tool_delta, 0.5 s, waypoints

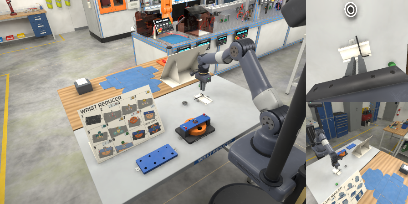R 293 748 1236, 1 100 0, -53 0 85, 10. Base. Camera 834, -4 56 83, 100 8 0

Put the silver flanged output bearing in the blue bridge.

R584514521500500521501
